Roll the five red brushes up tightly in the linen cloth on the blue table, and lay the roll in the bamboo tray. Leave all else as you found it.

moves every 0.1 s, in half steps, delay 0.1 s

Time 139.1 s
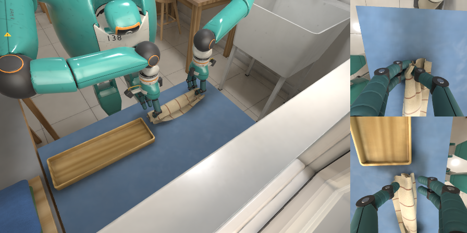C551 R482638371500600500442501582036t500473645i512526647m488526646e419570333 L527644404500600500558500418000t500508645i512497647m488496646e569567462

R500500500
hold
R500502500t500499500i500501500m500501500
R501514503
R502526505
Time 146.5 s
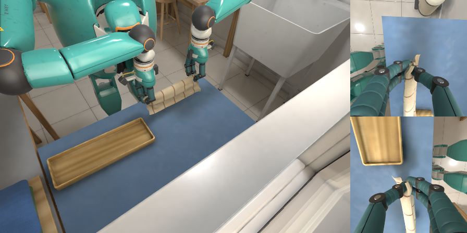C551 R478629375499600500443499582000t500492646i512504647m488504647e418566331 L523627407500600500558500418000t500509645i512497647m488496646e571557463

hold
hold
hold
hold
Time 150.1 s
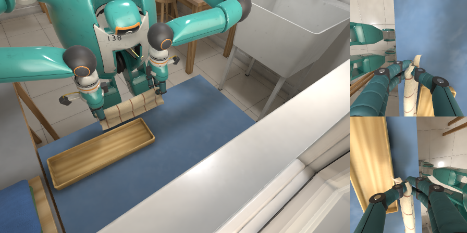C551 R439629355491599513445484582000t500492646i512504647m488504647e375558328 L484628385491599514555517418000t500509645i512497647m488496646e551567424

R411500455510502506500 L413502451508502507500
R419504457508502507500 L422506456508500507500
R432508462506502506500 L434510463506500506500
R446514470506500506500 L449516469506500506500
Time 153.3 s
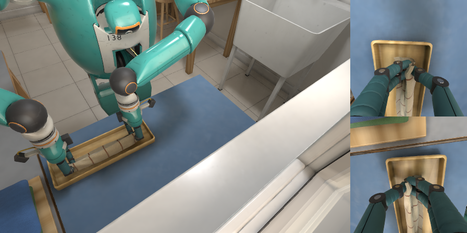C551 R426643315503600495446506584000t500492646i512504647m488504647e357555334 L472642345503600496554495416000t500509645i512497647m488496646e519569401

Rt500509496i500494497m500493497
Rt500507497i500495498m500494498
hold
hold
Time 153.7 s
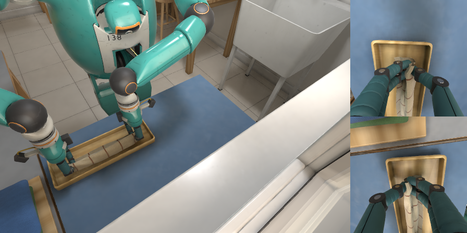C551 R426643315503600495446506584000t500492646i512504647m488505647e357555334 L472642345503600496554495416000t500509645i512497647m488496646e519569401

hold
hold
hold
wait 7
R496500507 L497500505
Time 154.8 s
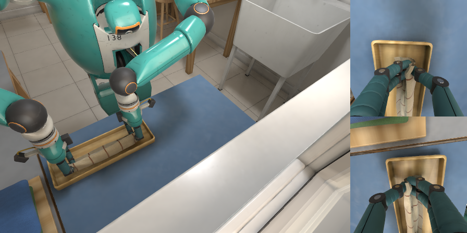C551 R426643315503600495446506584000t500492646i512504647m488505647e357555334 L472642345503600496554495416000t500509645i512497647m488496646e519569401

R493500512 L493498512
R490500513m500494497 L492498514
R490500513 L492500514
R492502514t500508497 L492502514
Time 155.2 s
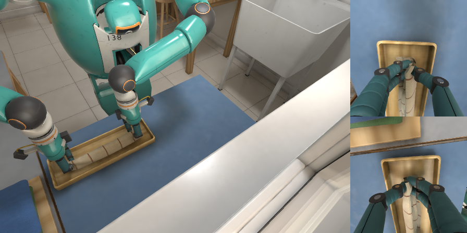C551 R424643317503600495446506584000t500492646i512504647m488505647e355555335 L470642347503600496554495416000t500509645i512497647m488496646e520569402

R493502512i500494497 L493502512
Rm500493497 L496500507
R496500503t500509496i500493497 L498500503
hold
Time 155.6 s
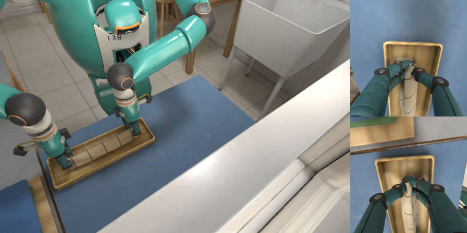C551 R423643319503600495446506584000t500492646i512504647m488505647e354554336 L469642349503600496554495416000t500509645i512497647m488496646e520569402

hold
hold
hold
Rt500505497i500497498m500497498 L501500498t500492496i500506496m500503498
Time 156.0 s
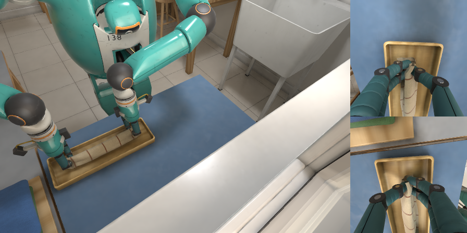C551 R423643320503600495446506584000t500492646i512504647m488505647e354554336 L469642349503600496554495416000t500509645i512497647m488496646e520569402

R501500498t500497499i500506499m500505499 Lt500502499i500495499m500494500
Rt500491500i500511500m500511500 Lt500508500i500487499m500488501
Rt500490500i500512500m500512500 Lt500510501i500486500m500487501
Lt500508501m500491501
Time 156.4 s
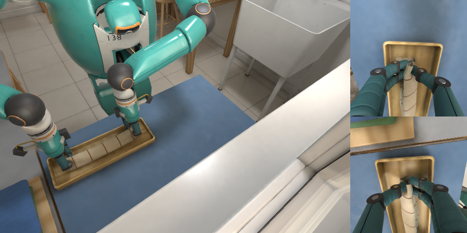C551 R423643319503600495446506584002t500489645i512508646m488508646e354554336 L469642349503600496554495416001t500510645i512493646m488492646e520569402

Rt500497500i500504500m500504500 Li500495500
Lt500501500i500499500m500499500
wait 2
R501500498 L501498498
R501498498
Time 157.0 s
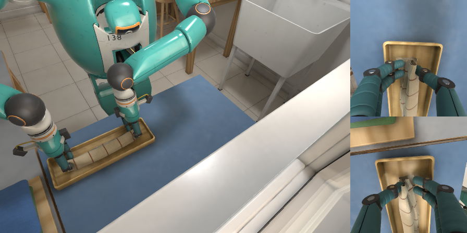C551 R423643319503600495446506584017t500482645i512517646m488517647e354554336 L469642349503600496554495416018t500518646i512483647m488483647e520569402

R501496498 L501496498
R498484499 L502484501
R497472498 L503470502
R495464497 L507462504
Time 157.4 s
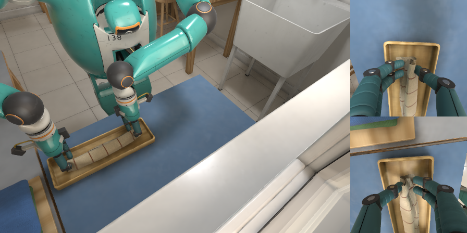C551 R423640319503600495446506584017t500482645i512517646m488517647e354553336 L469640349503600496554495416018t500518646i512483647m488483646e521568402

R493462496t500496500i500504500m500504500 L509462508t500504500i500496500m500496500
R489460499502500501500t500489500i500511500m500511500 L518462517t500511500i500489500m500489500
R481456496503498502500i500511500m500511500 L530462528502498501500m500489500
R472446496505496503500 L542460540503496502500
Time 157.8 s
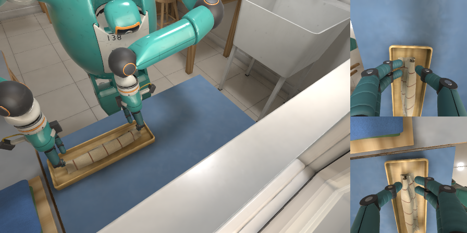C551 R420632318503600496446505584029t500476646i512522646m488522647e351548337 L472631352503600496554495416030t500524646i512478647m488478647e525564403

R467440498505496503500 L550458546505496503500
R469448498505496503500 L552456550505496503500
R476462498505496503500 L550458549503496502500
R488480498 L540468539503498502500
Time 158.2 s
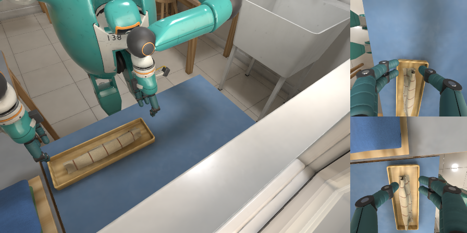C551 R415622318501600499443502582039t500471646i512528646m488528647e346541341 L482623361501600498556498418040t500529646i512472647m488472647e538559409

L528478527503498502500
R498500499 L514488515
hold
hold
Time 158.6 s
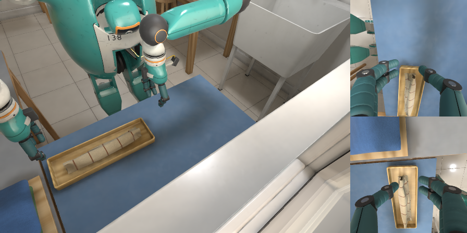C551 R413619318500600500443500582040t500471646i512528646m488528647e345539342 L488618367500600500558500418040t500529646i512472647m488472647e546556415

R500500500
hold
hold
hold
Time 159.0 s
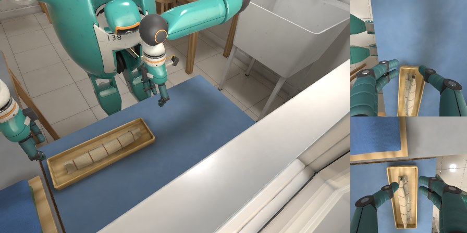C551 R413619318500600500443500582040t500471646i512528646m488528647e345539342 L488618367500600500558500418040t500529646i512472647m488472647e545556415

hold
hold
hold
hold
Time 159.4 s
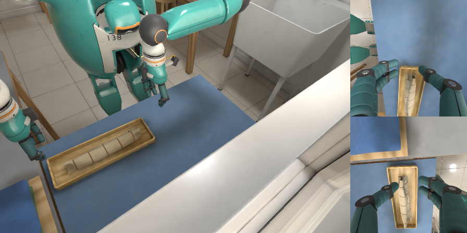C551 R413619318500600500443500582040t500471645i512528646m488528647e345539342 L488618367500600500558500418040t500529646i512472647m488472647e545556415

done
